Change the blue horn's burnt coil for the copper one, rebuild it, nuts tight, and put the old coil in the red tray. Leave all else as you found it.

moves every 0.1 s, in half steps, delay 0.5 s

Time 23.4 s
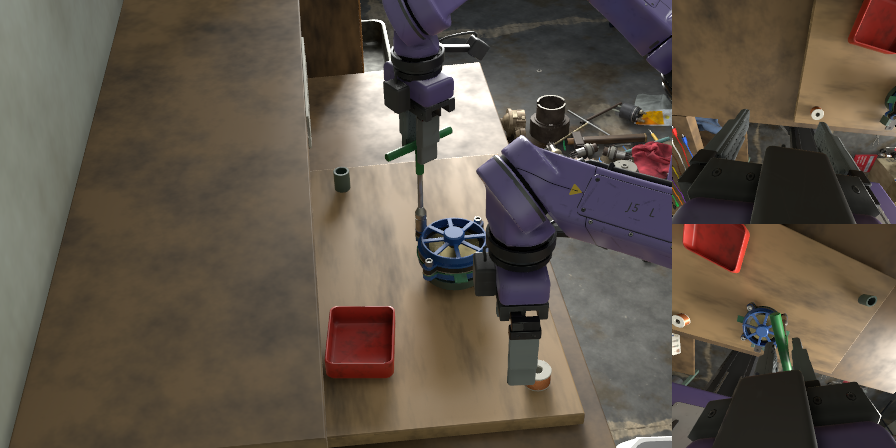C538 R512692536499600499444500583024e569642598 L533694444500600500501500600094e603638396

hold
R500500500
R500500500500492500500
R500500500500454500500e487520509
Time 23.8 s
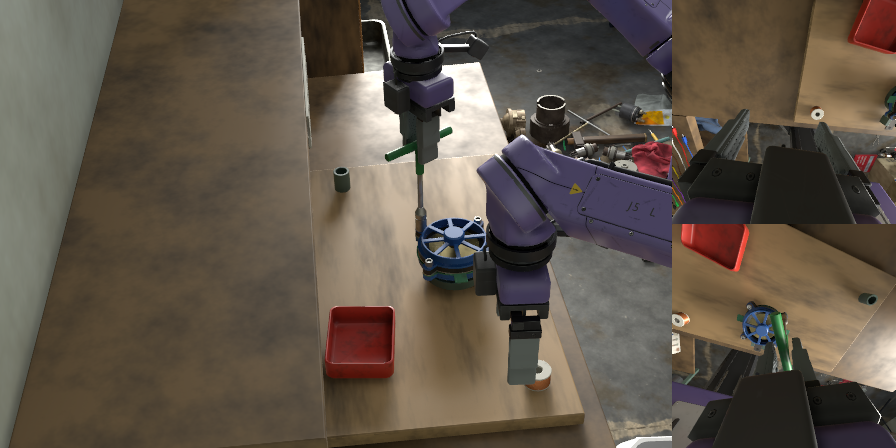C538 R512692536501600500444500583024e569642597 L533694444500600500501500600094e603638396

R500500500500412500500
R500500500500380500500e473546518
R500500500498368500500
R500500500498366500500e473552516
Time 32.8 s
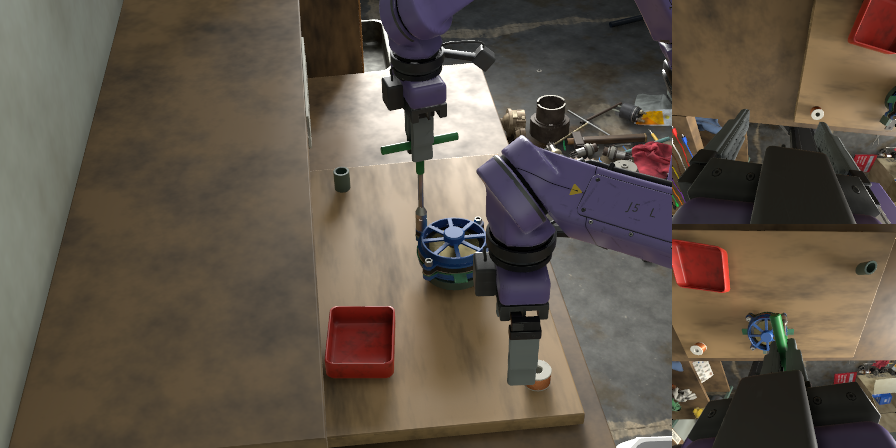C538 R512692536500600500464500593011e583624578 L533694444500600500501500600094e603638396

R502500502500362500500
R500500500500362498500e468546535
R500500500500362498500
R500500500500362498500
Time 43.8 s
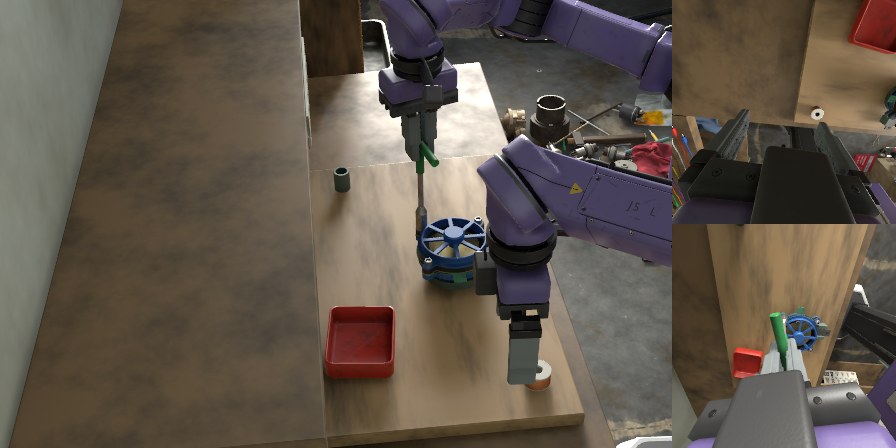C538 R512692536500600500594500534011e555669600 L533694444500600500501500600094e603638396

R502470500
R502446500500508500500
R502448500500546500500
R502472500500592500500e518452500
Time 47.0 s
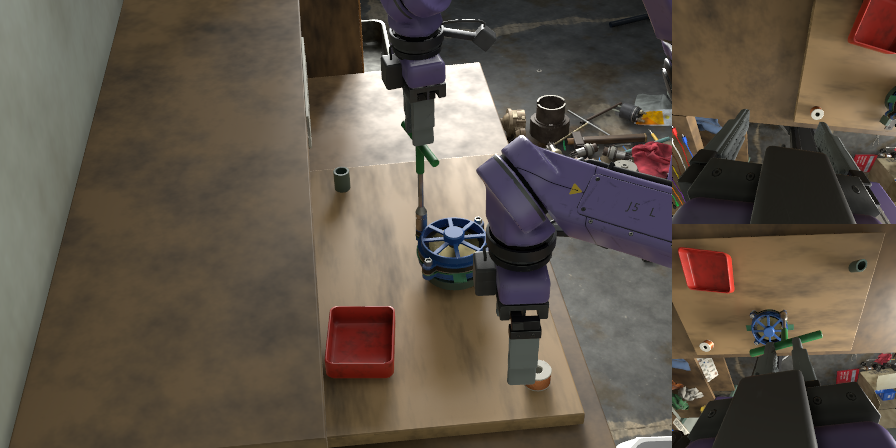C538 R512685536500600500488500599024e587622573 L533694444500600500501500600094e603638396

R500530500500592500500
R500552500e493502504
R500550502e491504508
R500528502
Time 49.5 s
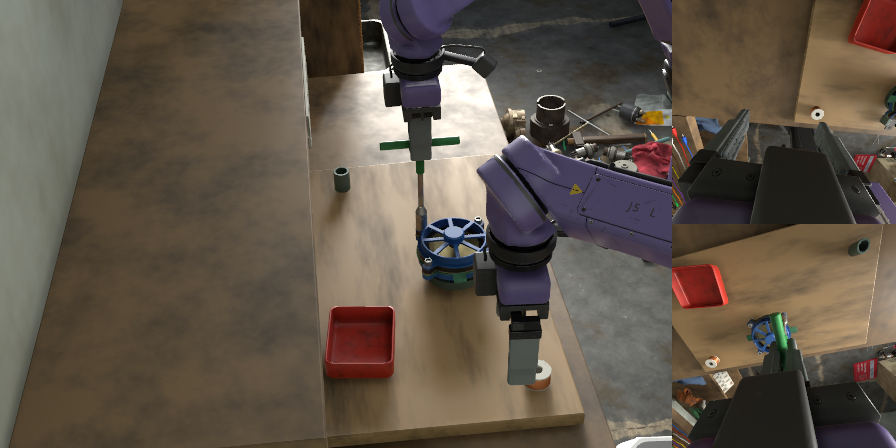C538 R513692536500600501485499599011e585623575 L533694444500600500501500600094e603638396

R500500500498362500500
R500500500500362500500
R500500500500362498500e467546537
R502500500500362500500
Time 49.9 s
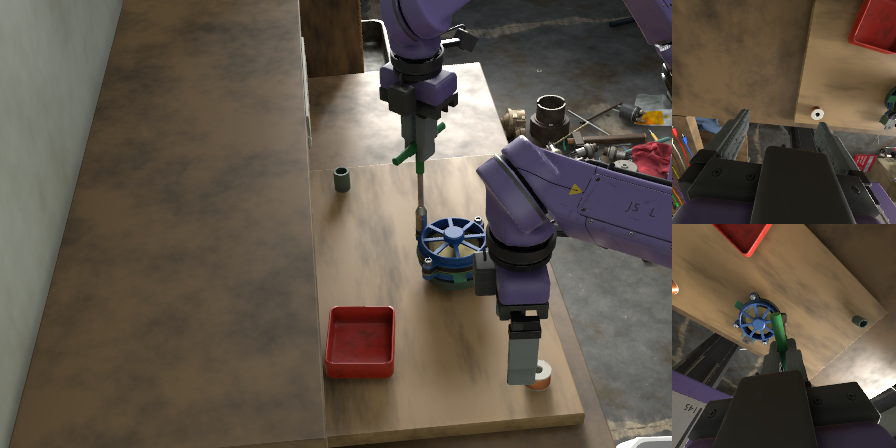C538 R512692536500600501417500555011e579628585 L533694444500600500501500600094e603638396

R502500500498362498500
R502500500498362498500e470550524
R500500500500362498500
R502500498500362500500
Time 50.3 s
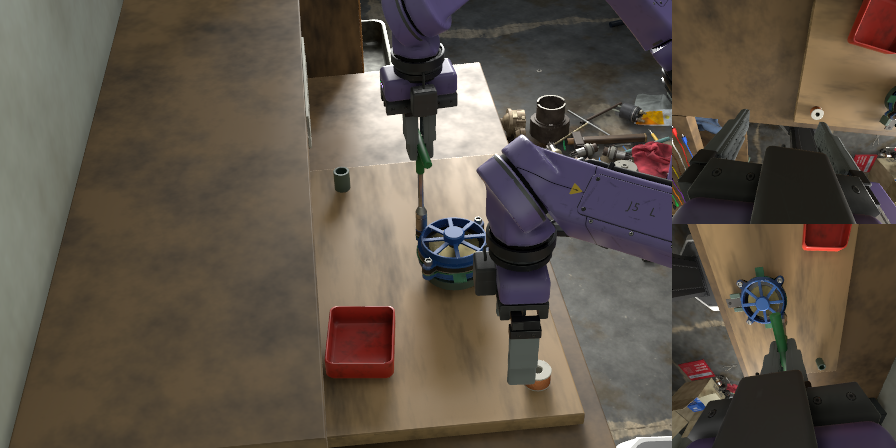C538 R512692536500600501403500474011e573635593 L533694444500600500501500600094e603638396

R502500500500362498500e473550516
R502500500498362500500
R500500500498364498500
R500500500498364498500e475550507
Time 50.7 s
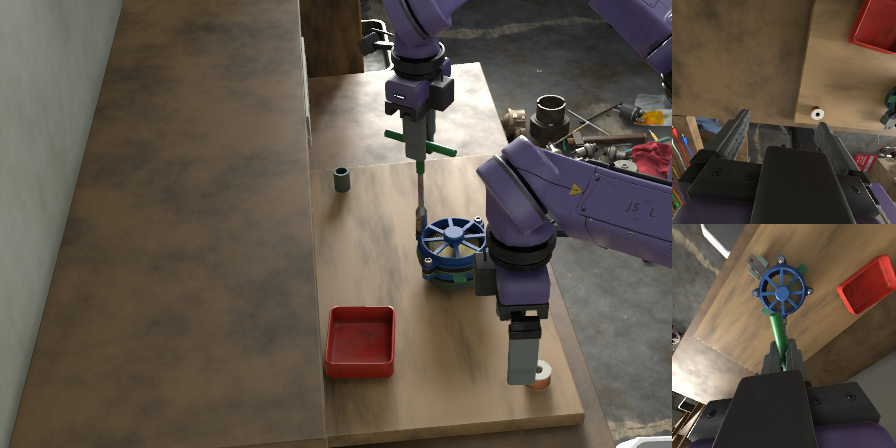C538 R512692536499600501445500416011e568643598 L533694444500600500501500600094e603638396

R502500500500362498500
R502500500500362500500
R502500500498362500500e475552497
R502500500498362498500
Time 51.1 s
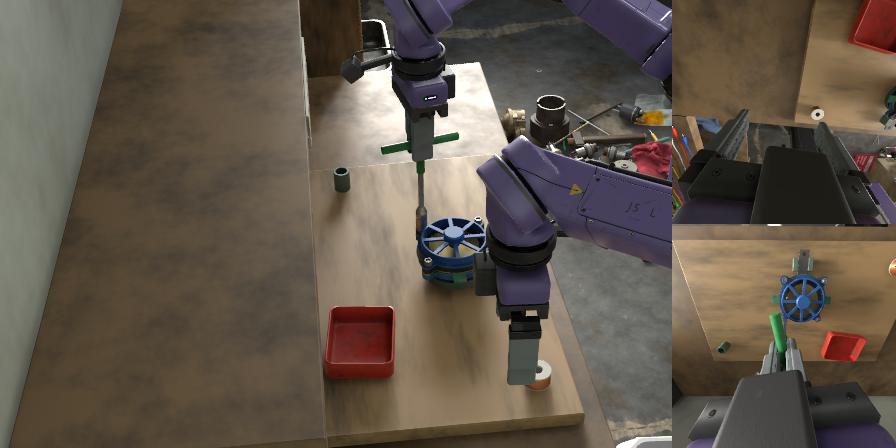C538 R512692536499600500536501407011e563652601 L533694444500600500501500600094e603638396

R500500500500370498500
R500500498500408498500
hold
hold
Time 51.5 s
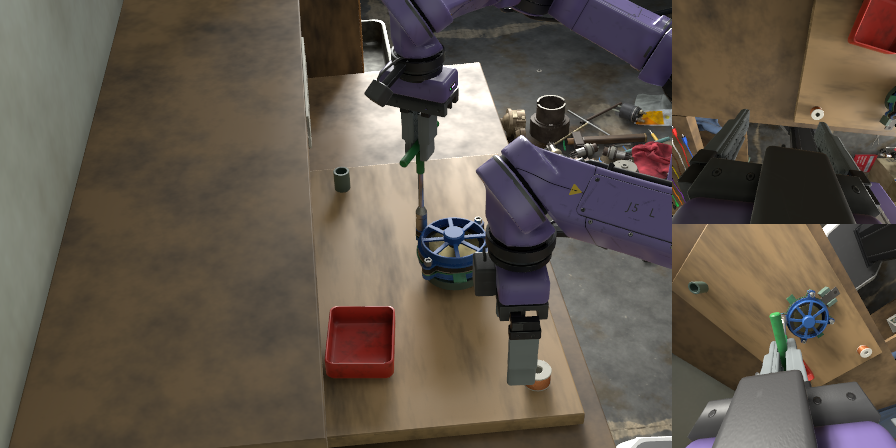C538 R512692536499600500593501464011e559660602 L533694444500600500501500600094e603638396

R502500500498498500500
hold
hold
R500500500500500500513
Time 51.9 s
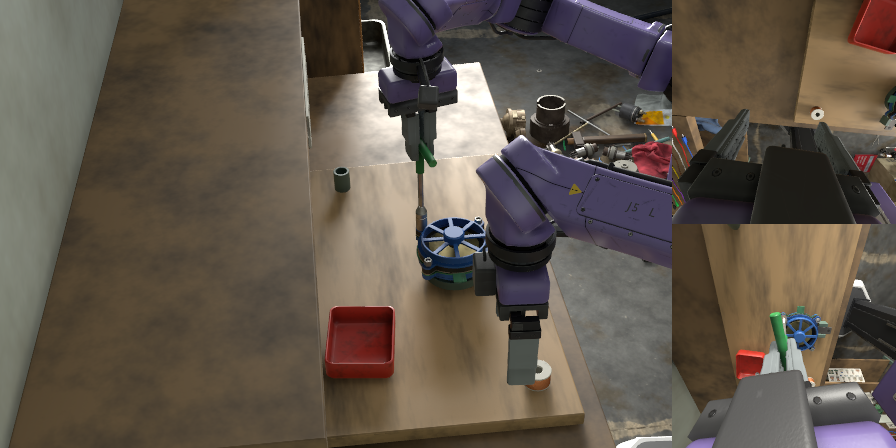C538 R512692536500600500595500532011e556668601 L533694444500600500501500600094e603638396

hold
hold
hold
R500494500
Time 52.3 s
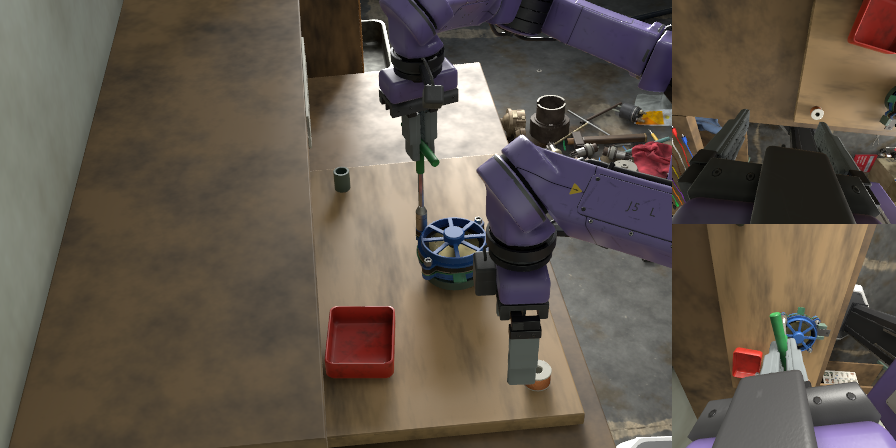C538 R512692536500600500594500534011e555668601 L533694444500600500501500600094e603638396

R500470500
R502446500500508500500
R502450500500548500500
R502472500500592500500e518454498
R500492500500626500500e521458502
R498498500500636500500
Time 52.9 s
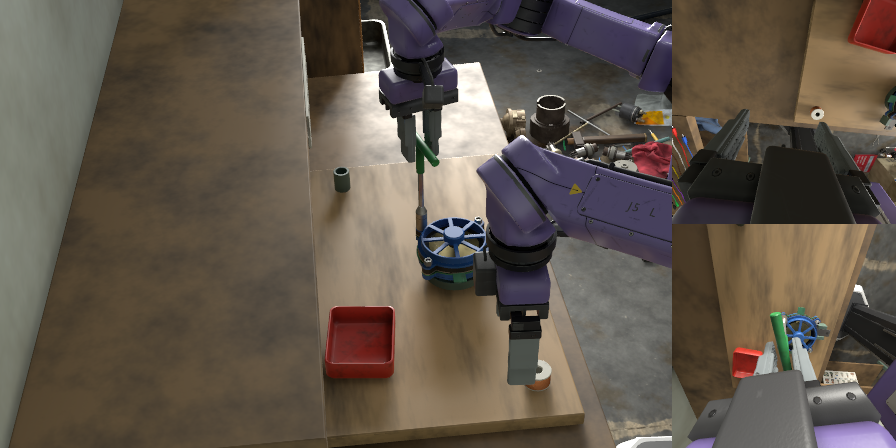C538 R512692536500600500594500534024e555668601 L533694444500600500501500600094e603638396

R498500500500638500500
R500500500500638500500
R500500500500638502500e528454496
R500498500500638502500
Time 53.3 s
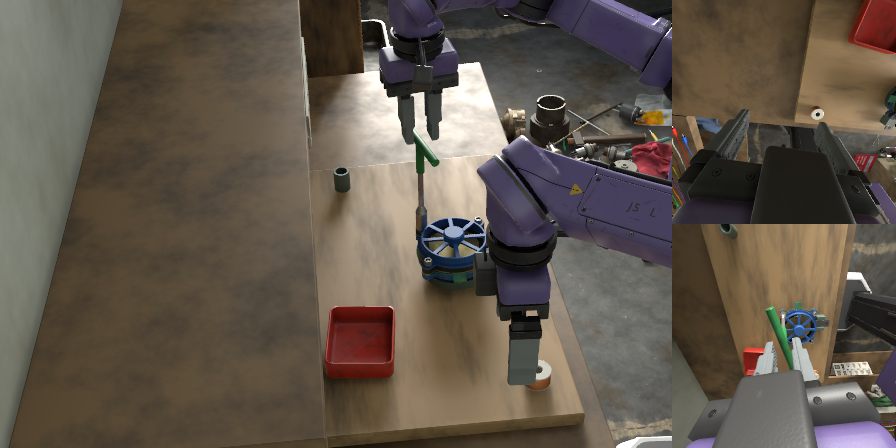C538 R513684536500600500599500512024e558660599 L533694444500600500501500600094e603638396

R500500500500638500500
R500500500500638500500e530454486
R500498500500638500500
R500498500500636500500
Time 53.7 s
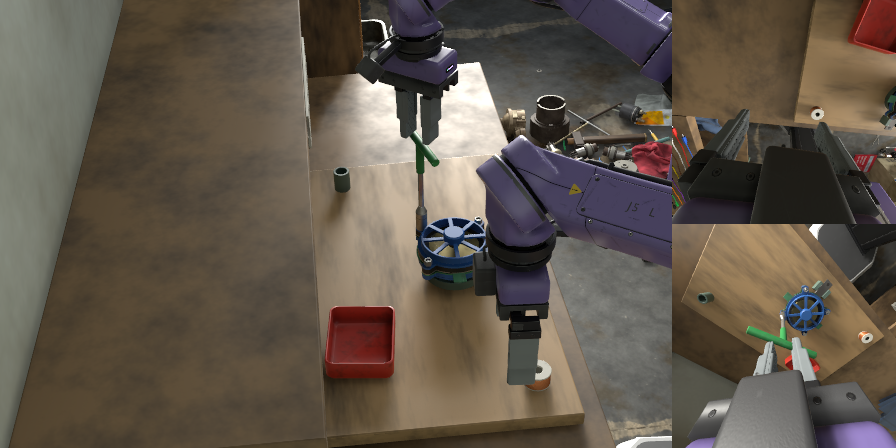C538 R512684536500600500576500435024e562652599 L533694444500600500501500600094e603638396

R500498500500636500500e532456475
R500500500500638500500
R500500502500638500500
R500500502500638500500e534458465
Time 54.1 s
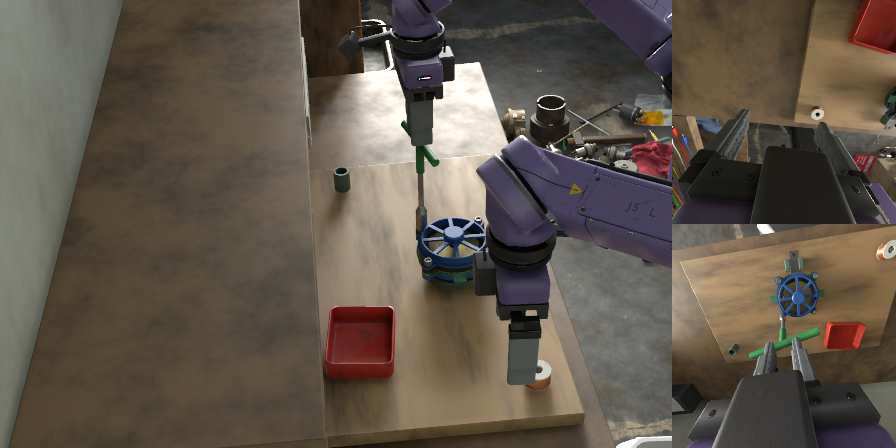C538 R512685536500600500502500400024e567644598 L533694444500600500501500600094e603638396

R500498502500638500500
R500498500500638500500
R500498500500638500500e531466453
R500500498500638500500
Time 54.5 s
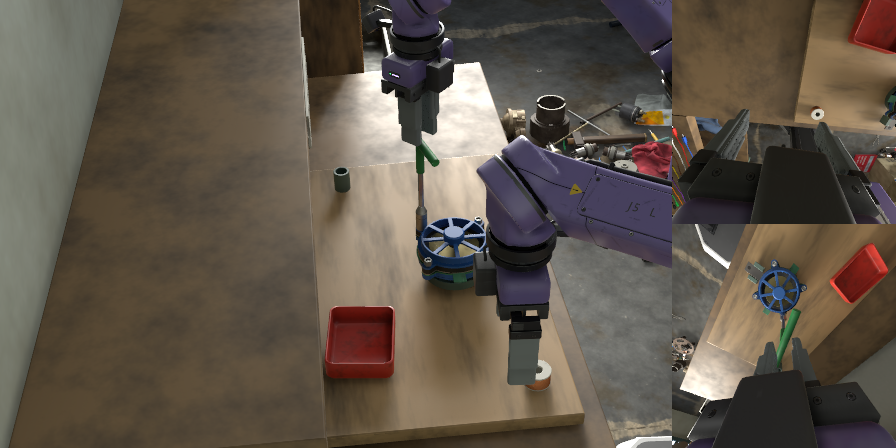C538 R512684536500600500427500431024e573636594 L533694444500600500501500600094e603638396

R500500500500638500500
R500500500500638500500
R502500500500636500500
R502500500500636500500e526482444
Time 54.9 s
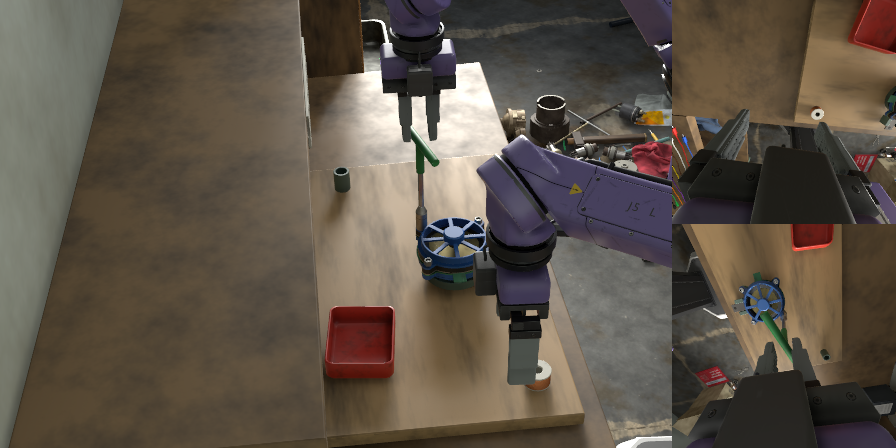C538 R512684536500600500400500509024e579629587 L533694444500600500501500600094e603638396

R500500500500636498500
R500500500500638500500
R500500500500638500500
R500498500500638500500
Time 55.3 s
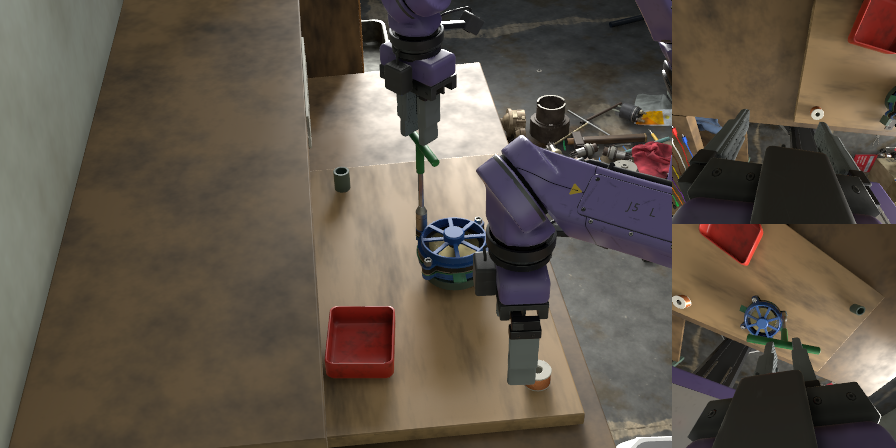C538 R512684536500600500440500580024e585623577 L533694444500600500501500600094e603638396

R500498500500638500500e516500456
R500504500500630500500e506500480
R500530502500592500500e496502503
R500554502e491502508
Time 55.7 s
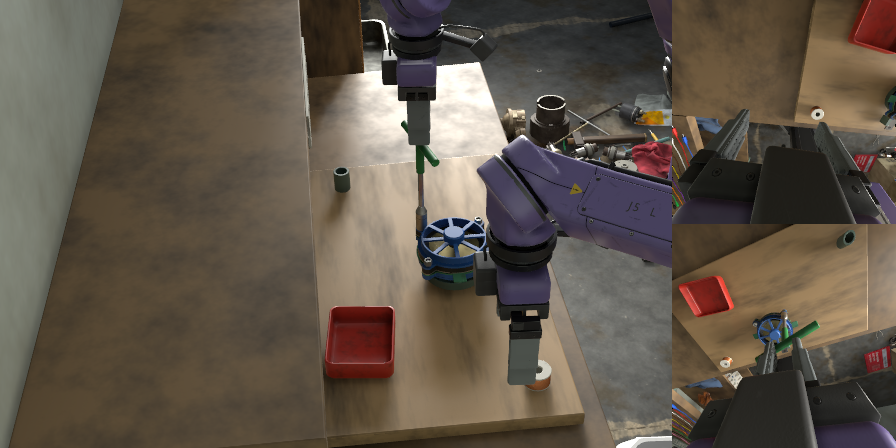C538 R512684536501600500519500598024e589621567 L533694444500600500501500600094e603638396

R500550502
R500528500
hold
R502500500500500500500
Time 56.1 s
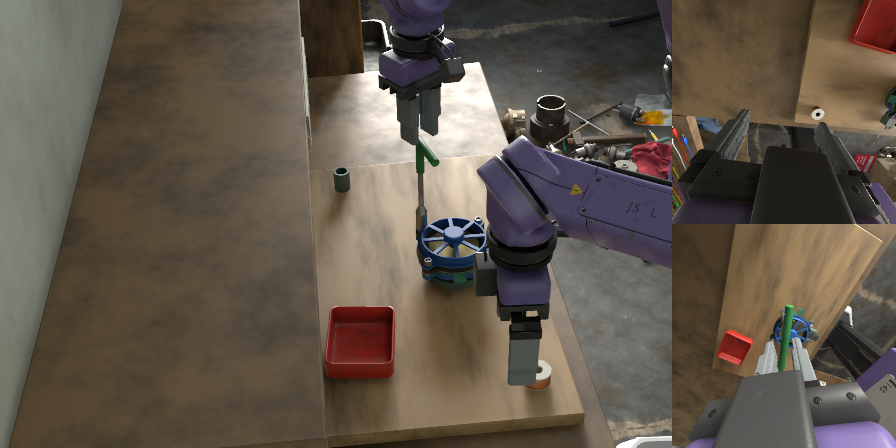C538 R512684536500600500585500552024e593620559 L533694444500600500501500600094e603638396

hold
hold
R498500500500500500476
hold
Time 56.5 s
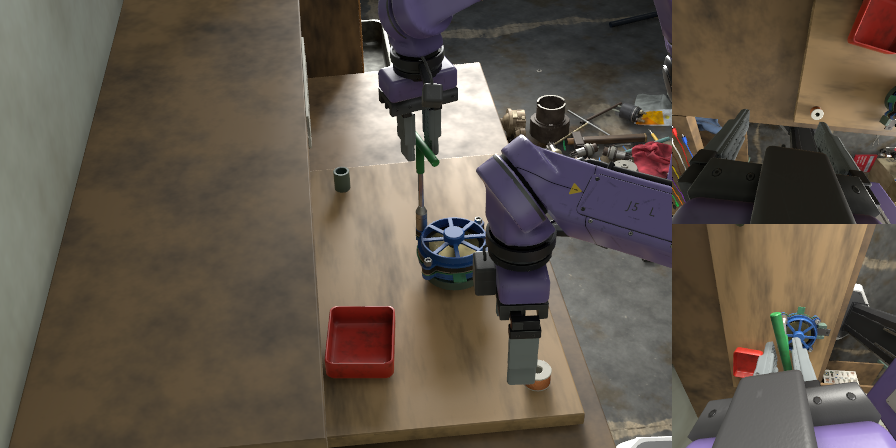C538 R512692536500600500594500534024e591621560 L533694444500600500501500600094e603638396

hold
R500500500
R500500500500492500500
R500500500500456500500
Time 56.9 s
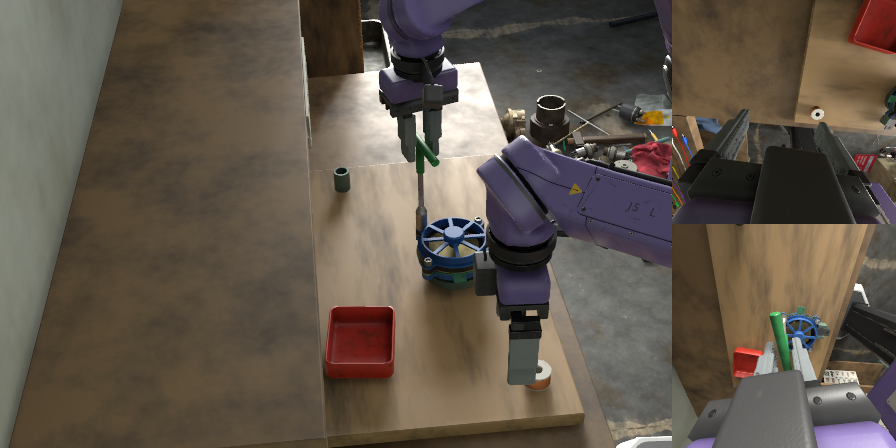C538 R513692536500600500594500534021e591621560 L533694444500600500501500600094e603638396

R500500500500414500500
R500500500500382500500
R500500502498372500500
R500500502498370500500
R498500500498370500500e472516567
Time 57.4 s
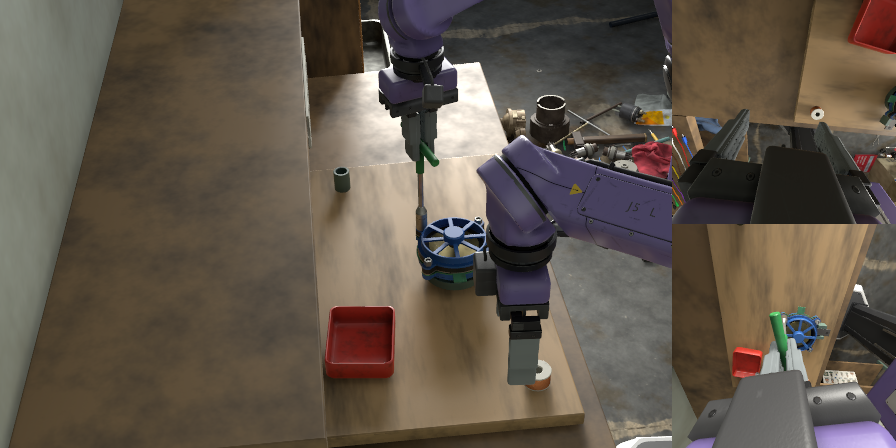C538 R512692536500600500593500536011e591621560 L533694444500600500501500600094e603638396

R498500500500370500500
R498500500500370500500
R498500500498370500500
R500500500498370500500e469528559
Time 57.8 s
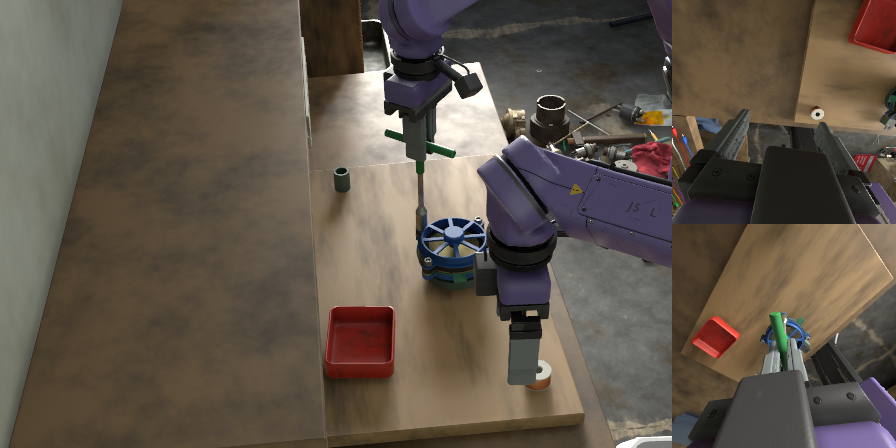C538 R513692536501600500550500587011e588621567 L533694444500600500501500600094e603638396

R500500498498370500500
R500500498498370500500
R500500498498370498500
R500500500498370500500e468540545
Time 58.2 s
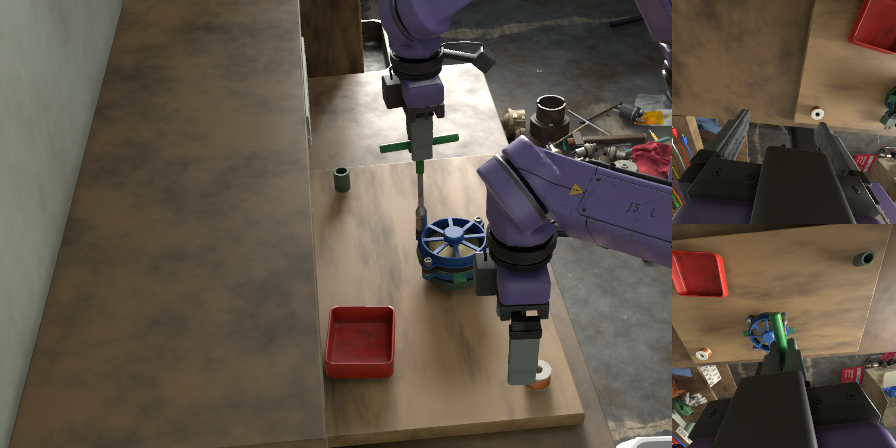C538 R513692536501600501473499596011e583624578 L533694444500600500501500600094e603638396

R500500500498370500500
R500500500498376500500
R500500500498414498500
R502500498500456500500
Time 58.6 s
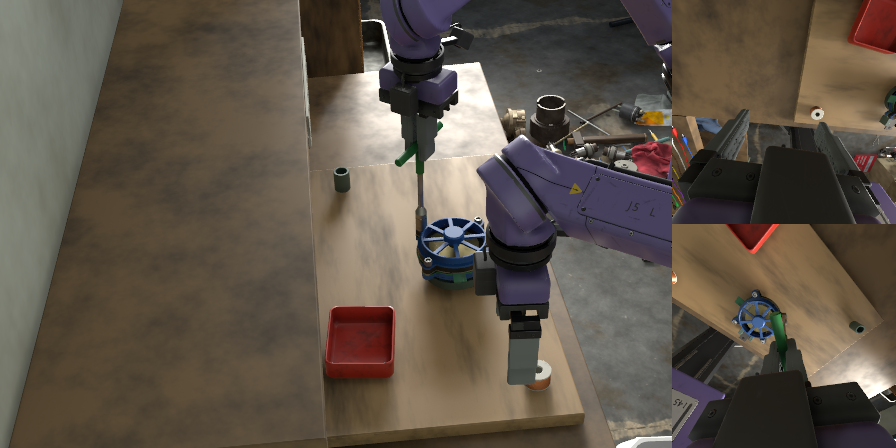C538 R512692536500600501412500548011e578629587 L533694444500600500501500600094e603638396

R502500498
R502500498500498500500
hold
R500496500
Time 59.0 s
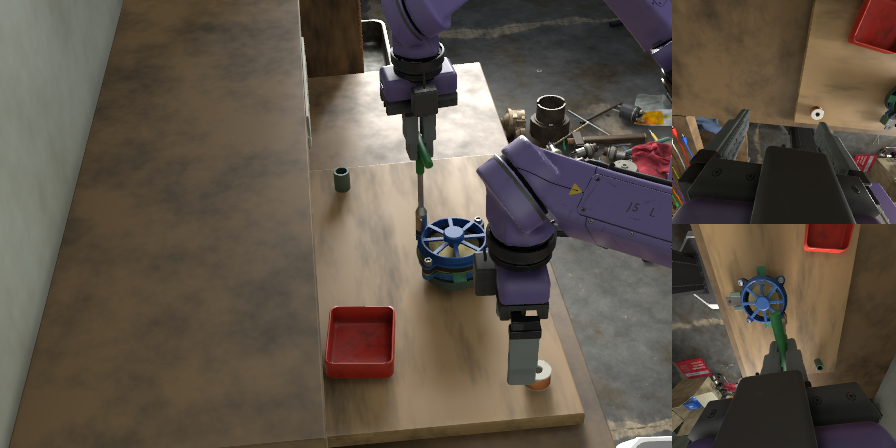C538 R512692536500600501403500474011e573636594 L533694444500600500501500600094e603638396

R502482500
R504464497e506494499
R515452491498504502500
R529452480499510506500
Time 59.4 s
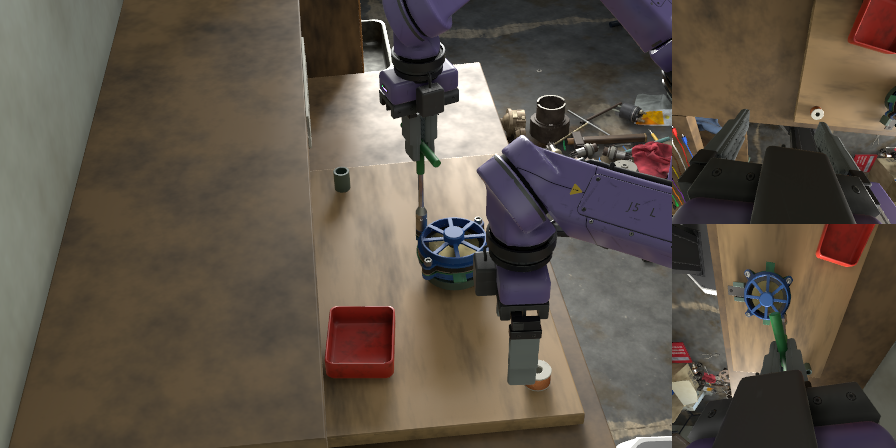C538 R512692536499600501407500463011e572637595 L533694444500600500501500600094e603638396

R554464463500516512500
R573476447504522518500
R589488435506524519500
R593498433506526519500e553456471
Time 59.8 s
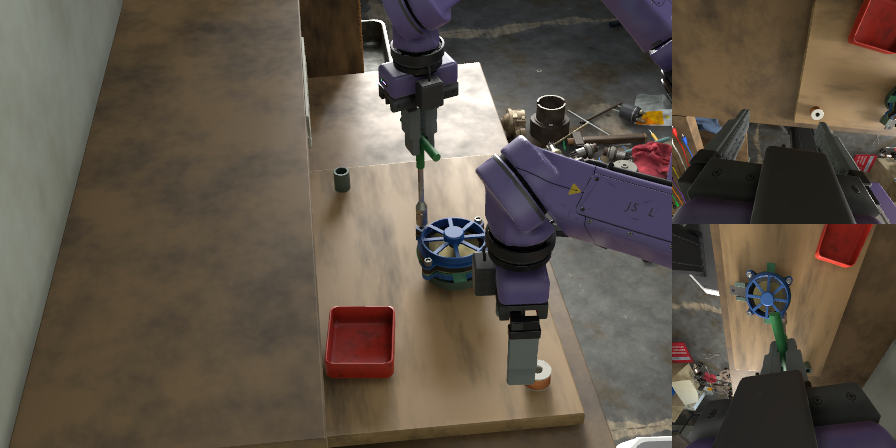C538 R512688536500600501407500464011e572637594 L533694444500600500501500600094e603638396

R591506433506526519500e548462464
R583514437505526517500e530474466
R569516446505522515500e512486469
R553516457504516511500e497496476
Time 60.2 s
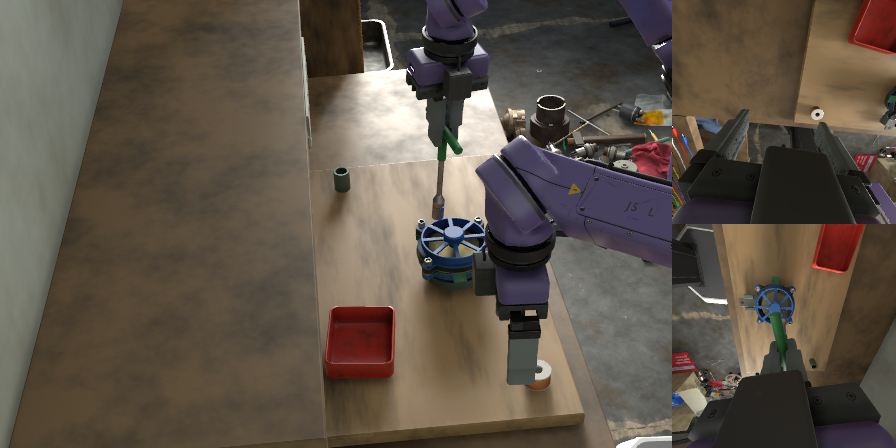C538 R522683529492600502404493473011e578631593 L533694444500600500501500600094e603638396

R530510476e493500487
R512504489500504502500
hold
hold
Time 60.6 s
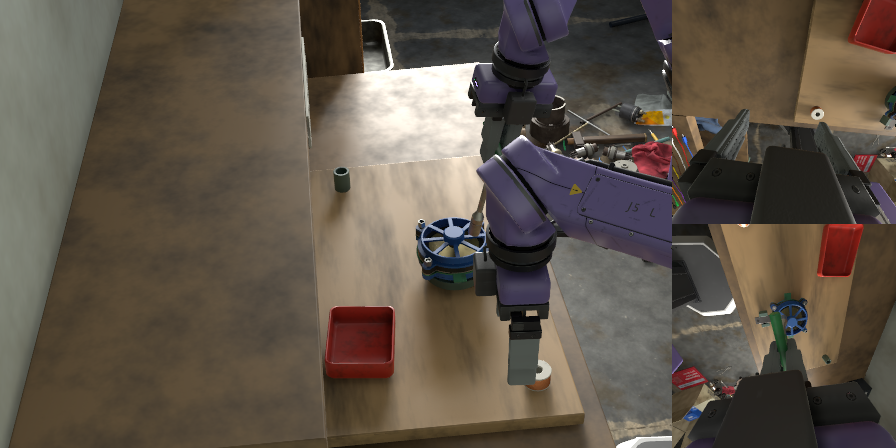C538 R537684517481598508402482488011e587624588 L533694444500600500501500600094e603638396

hold
R502512498
R504524497498498500500
R504532497
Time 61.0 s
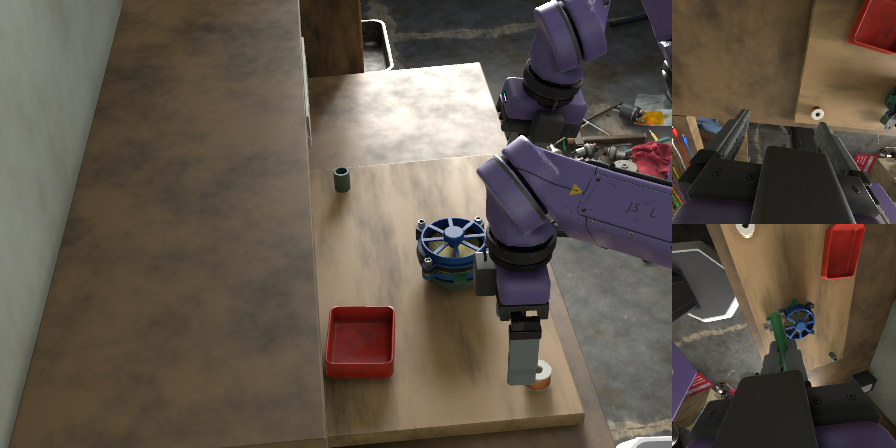C538 R542686513478597511403478493011e586624585 L533694444500600500501500600094e603638396

R500526500
R498514502
R495504503
R489502506
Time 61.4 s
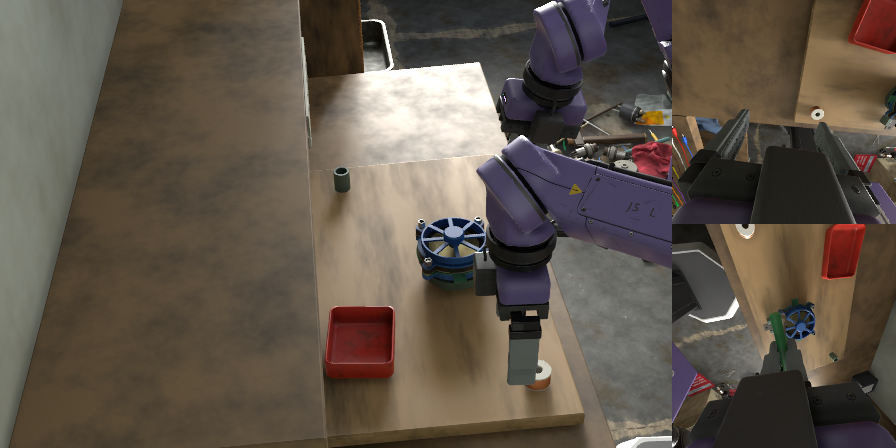C538 R543687513478597510403478493011e586624584 L533694444500600500501500600094e603638396

R483502507
R478500511497500495500
R476500511493500487500
R472498514490500482500
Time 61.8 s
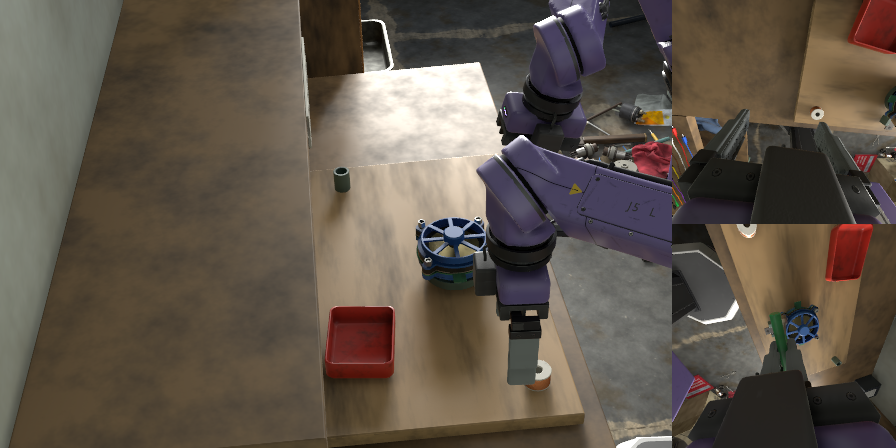C538 R543691513478597510403478493011e585624585 L533694444500600500501500600094e603638396

R470496514488500480500
R474496513488500482500
R478498511491500484500
R487500507494500489500
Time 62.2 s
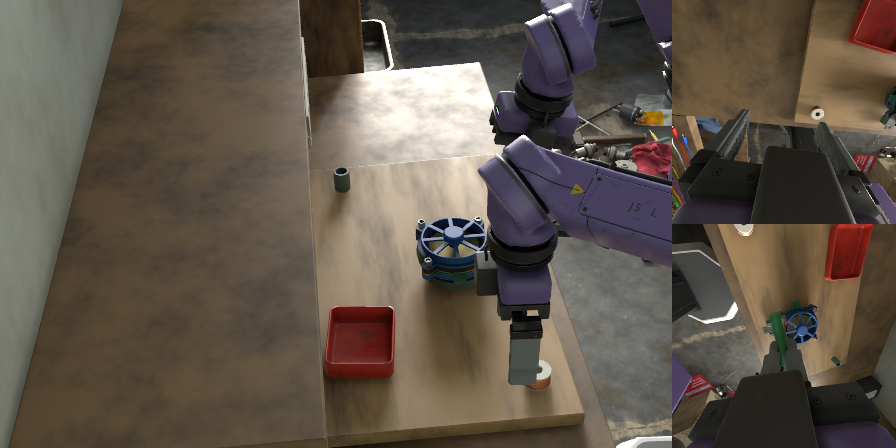C538 R540691514480598509402481493011e584625585 L534694444500600500501500600094e603638396

R493500504496500493500
hold
hold
hold
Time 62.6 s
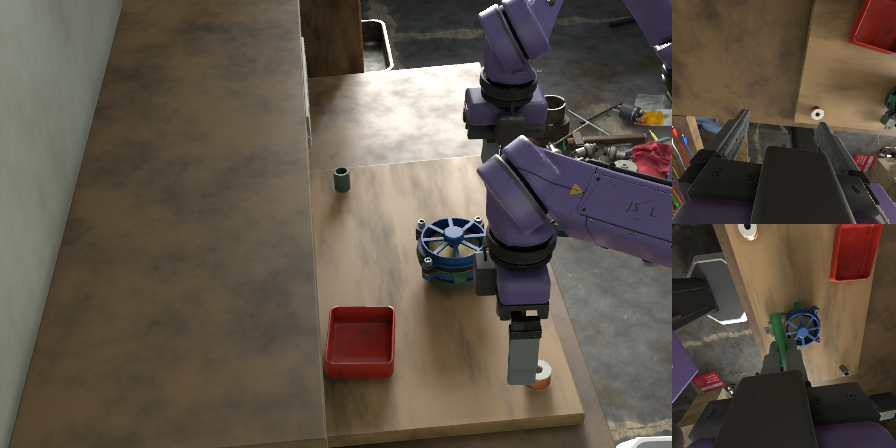C538 R536691516494600502400494494011e579629589 L533694444500600500501500600094e603638396

R502502498
R502504498502494498500
R502504498504458497500e476520505
R500502498502418498500
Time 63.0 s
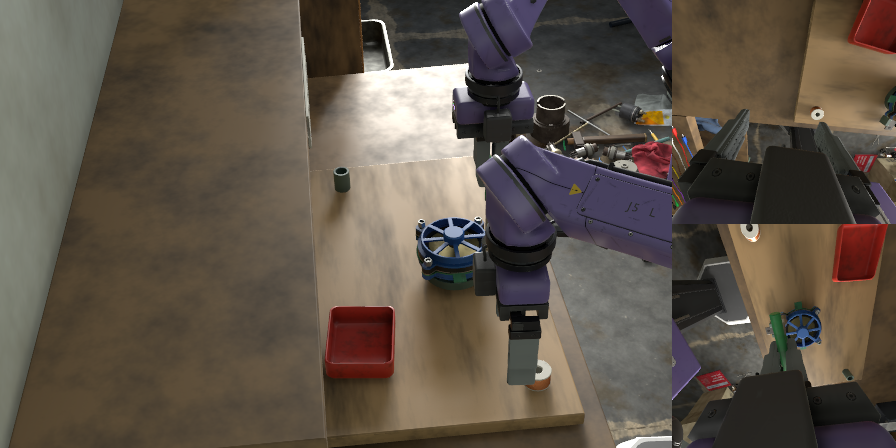C538 R534691517499600499400499494011e577631590 L533694444500600500501500600094e603638396

R500500500500386498500
R502500502500376498500e456550523
R502500502500374498500
R502500500500376498500
R502500500500376498500e461554510
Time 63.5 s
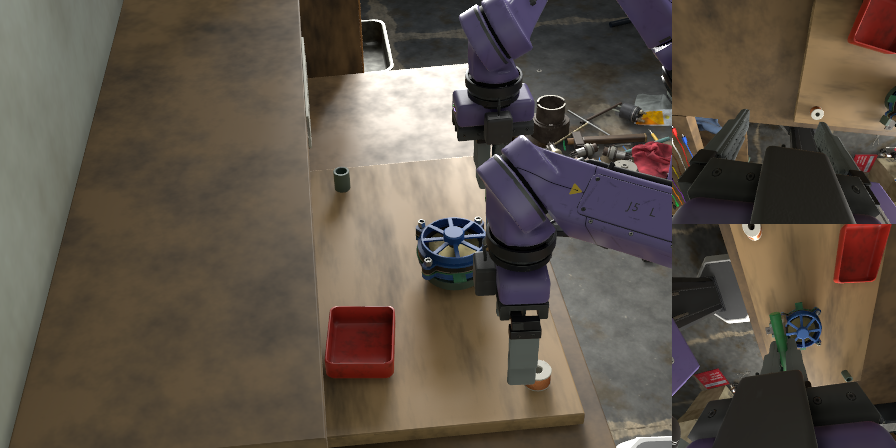C538 R534691517499600500401499488011e576632590 L533694444500600500501500600094e603638396

R502500500500376498500
R502500502500374498500
R502500502500374498500e466554503
R502500500500374498500
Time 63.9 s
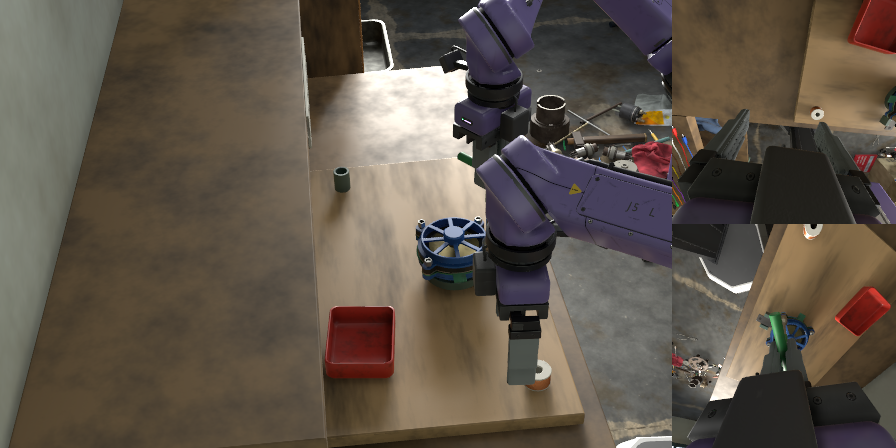C538 R534691517499600500433499426011e568640593 L533694444500600500501500600094e603638396

R502500500500376498500
R502500500500376498500e470556494
R502500500500374500500
R502500500500374500500
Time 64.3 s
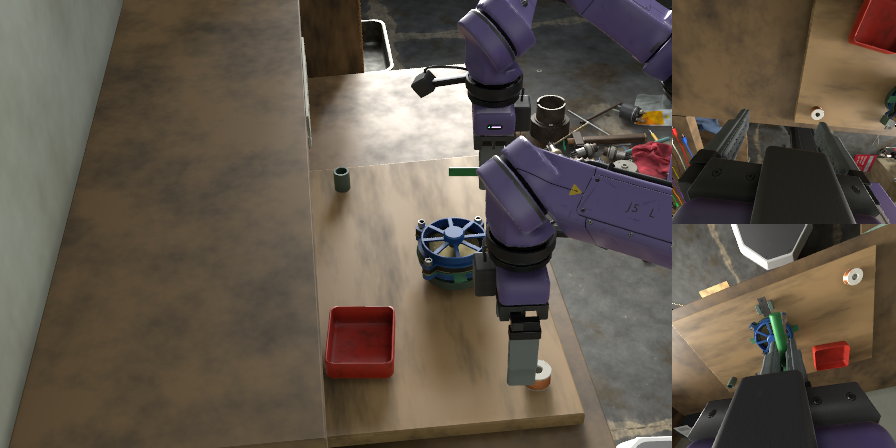C538 R534692516499600500493500400011e562649595 L533694444500600500501500600094e603638396

R500500502500374500500
R500500502500376498500e478554484
R500500502500382498500
R500500500500418500500
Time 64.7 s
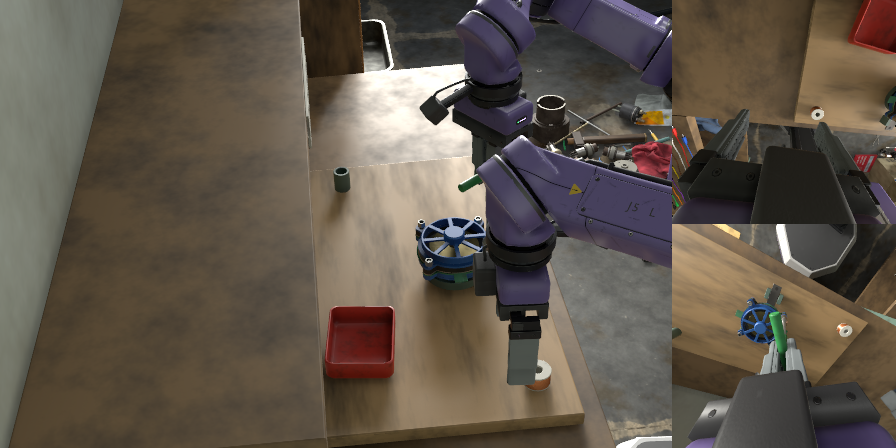C538 R534692516499600500571500429011e556658595 L533694444500600500501500600094e603638396

R500500500500458500500
hold
hold
hold
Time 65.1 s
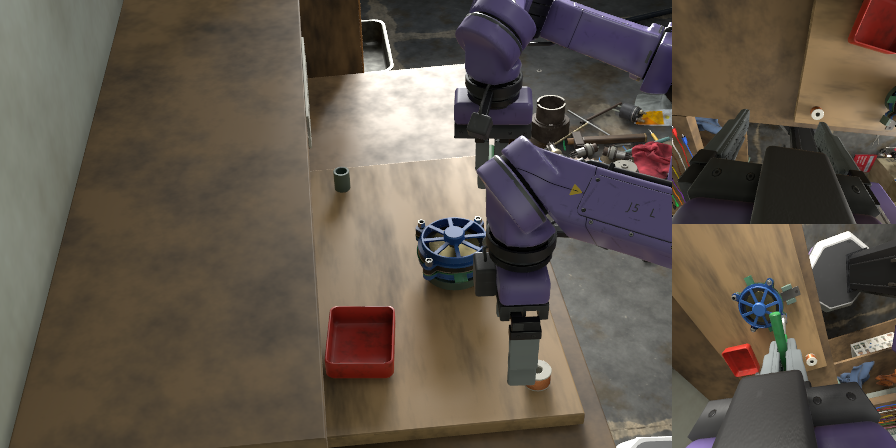C538 R535692516500600499600500498011e552668593 L533694444500600500501500600094e603638396

R500500500500500500513
hold
hold
hold
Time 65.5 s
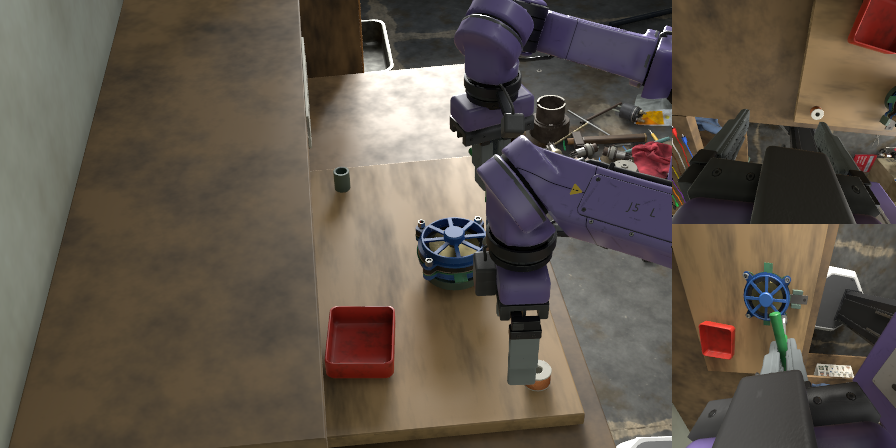C538 R534692517500600499594500534011e551672591 L533694444500600500501500600094e603638396

R500496500
R502472500
R502448500500508500500
R502450500500546500500
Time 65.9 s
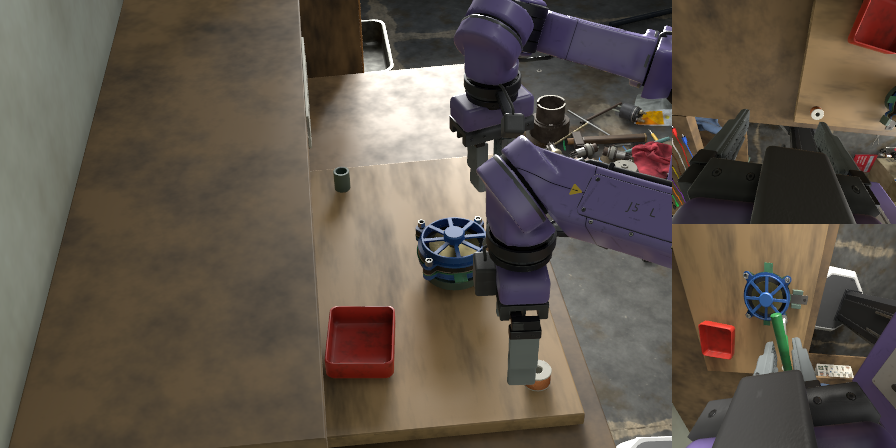C538 R534692517500600499594500534024e551672591 L533694444500600500501500600094e603638396

R500472500500592500500
R500494500500626500500e525446513
R498500502500636500500
R500500502500638500500e529446511
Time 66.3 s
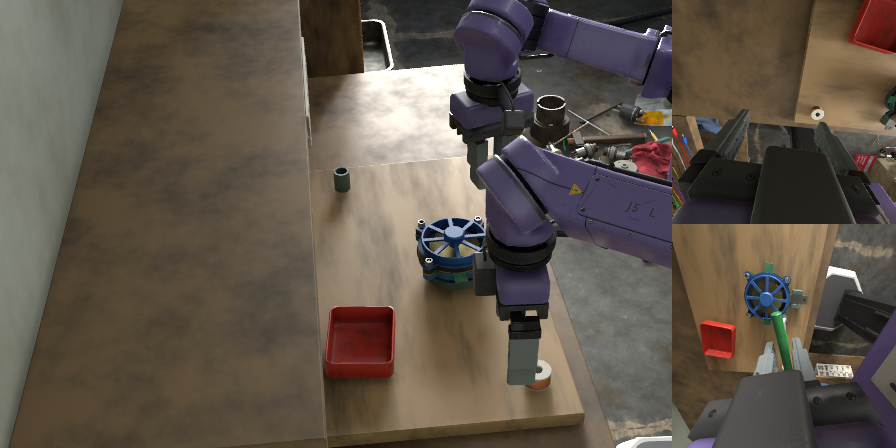C538 R534689517500600499594500534024e551671591 L533694444500600500501500600094e603638396

R500498500500638500500
R500498500500638500500
R498498500500638500500e537444501
R498500500500638500500
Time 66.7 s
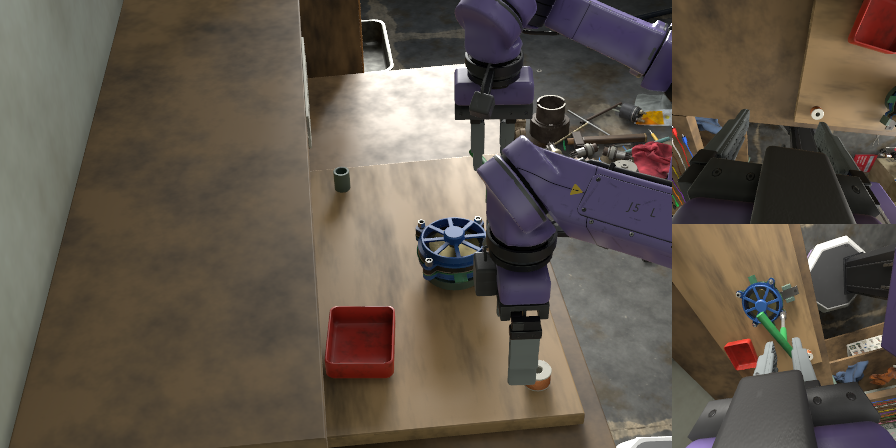C538 R535684516500600500598500481024e555661592 L533694444500600500501500600094e603638396

R500500500500638500500
R500500500500638500500e543444491
R502498500500636500500
R500498500502636500500
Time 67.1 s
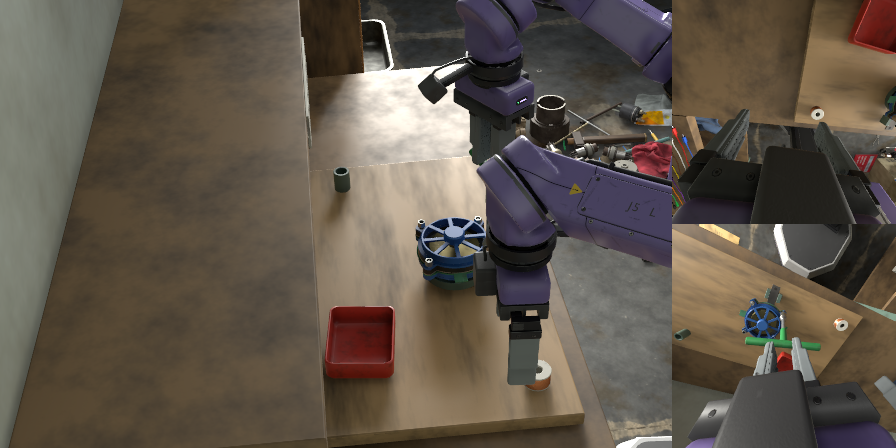C538 R535684516500600500552500414024e560651594 L533694444500600500501500600094e603638396

R500500500502638500500e547450478
R500500500500638500500
R502500500500638500500
R500498502500638500500
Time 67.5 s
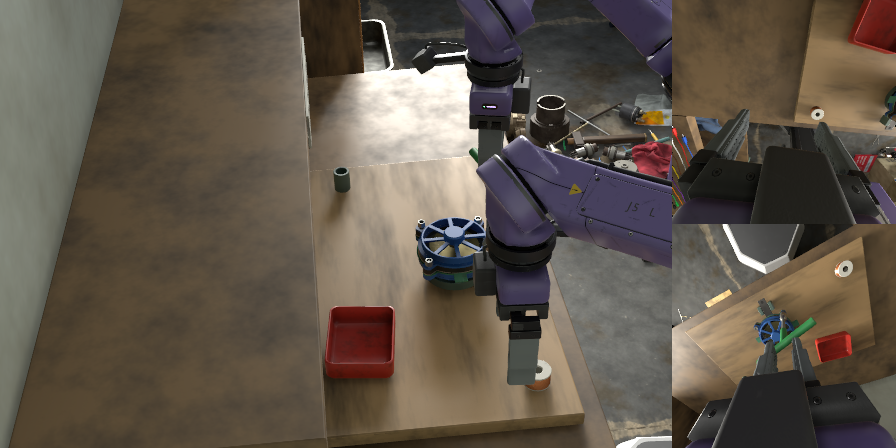C538 R534684516500600500471500404024e568641593 L533694444500600500501500600094e603638396

R500498502500638500500e554458463
R500498500500638500500e548466464
R500500500500636500500e532478475
R500500500500636500500e517488484
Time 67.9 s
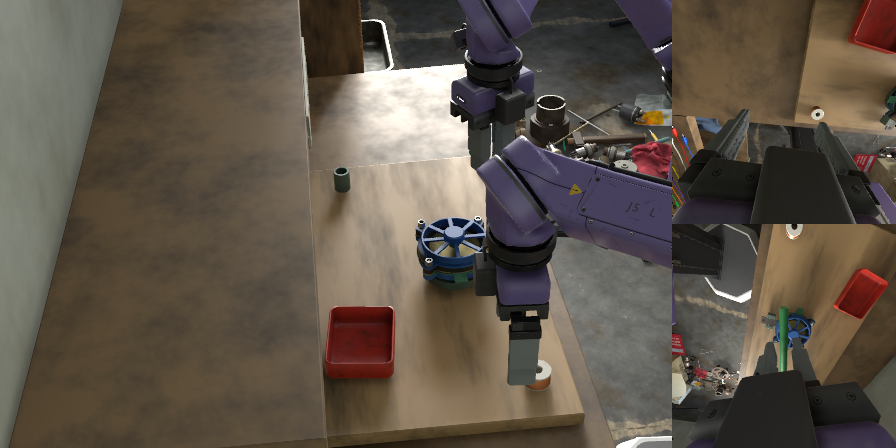C538 R534685516500600500409500458024e576632589 L533694444500600500501500600094e602638396

R500500500500638500500e505496495
R500500500500638500500e504498497
R500500500500638500500e502498498
R500500500500638500500e496502503
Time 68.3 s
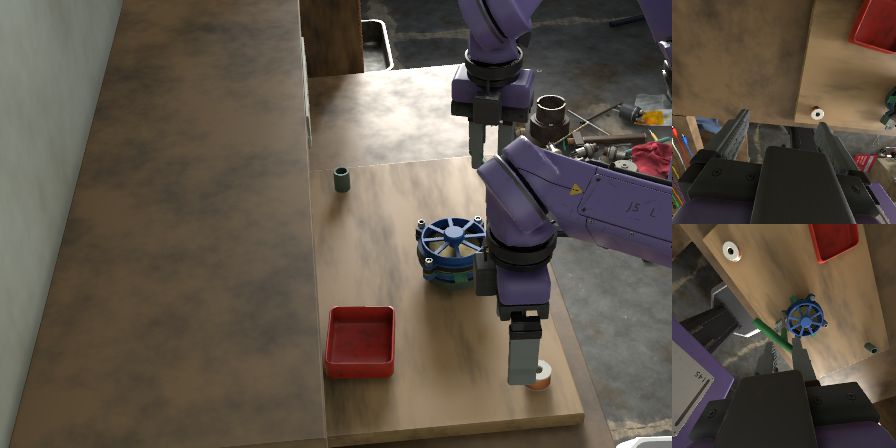C538 R535684517500600500408500539024e585624583 L533694444500600500501500600094e603638396

R500500500500638500500e497502505
R500500502500638498500e498502502
R500500502500638498500e502500500
R500500500500638500500e514492489
